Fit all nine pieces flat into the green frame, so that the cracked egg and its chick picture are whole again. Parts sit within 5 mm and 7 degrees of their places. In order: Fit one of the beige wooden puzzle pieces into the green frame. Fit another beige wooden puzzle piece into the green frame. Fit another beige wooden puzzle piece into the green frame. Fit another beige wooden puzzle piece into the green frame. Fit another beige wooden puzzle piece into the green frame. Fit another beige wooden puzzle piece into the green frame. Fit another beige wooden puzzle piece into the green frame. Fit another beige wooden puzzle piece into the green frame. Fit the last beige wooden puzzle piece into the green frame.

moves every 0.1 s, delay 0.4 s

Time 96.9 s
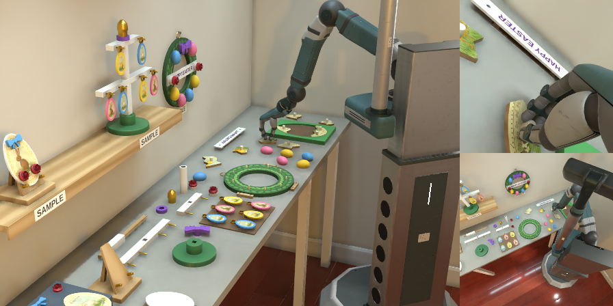C523 R542753904501600502416500554004t515538625i524557625m506557626e595618871

R546495517498513501500
R547499518498513501500
R545500517498512501500
R541500515498512501500
R536501514499511501500t499506498
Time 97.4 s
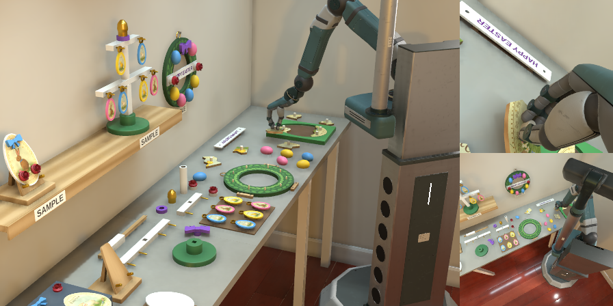C523 R551742907500600501420500561004t515538625i524557625m506557626e603608871

R531503512499509501500
R524506510499507500500
R518509507499505500500
R510510504
R504510502
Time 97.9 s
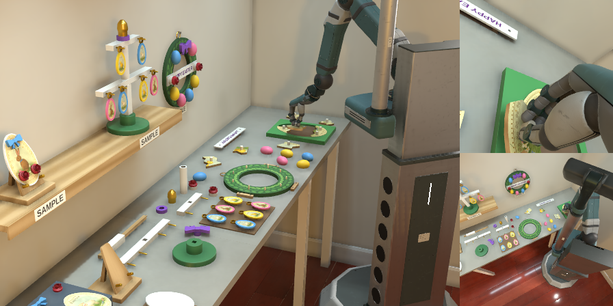C523 R573742914497600498436500577004t515538625i524557625m506557626e612605878

R501507501
hold
hold
R500499500500500500500
R500500500501499500500
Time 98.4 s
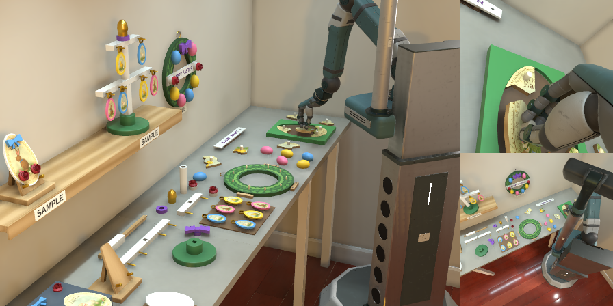C523 R580746917497600497442501582004t515538625i524557625m506557626e614608882

R500502500503495498500
R500504500504492496500
R499505500503494497500
R499506499
R500507500
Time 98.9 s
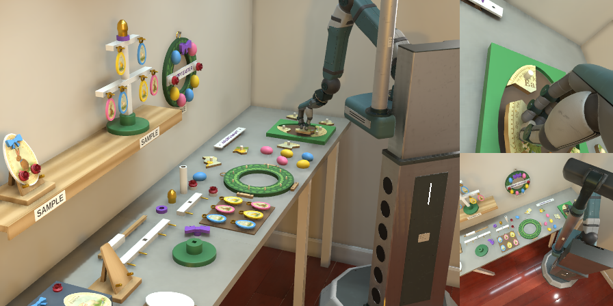C523 R580747917497600498441500581004t515538625i524557625m506557626e614608883

R501506500
R502504498
R503502496
R503501497
R501502499
